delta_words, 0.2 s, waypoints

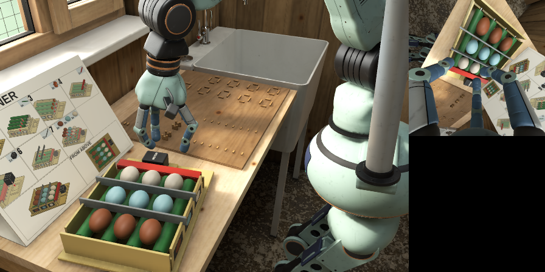R -93 421 634, -13 99 -1, -96 -12 23, 41, tips 0 -55 147, 13 8 147, -14 8 147. Base. Camera 650, 0 55 84, 100 0 0

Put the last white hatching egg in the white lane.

done
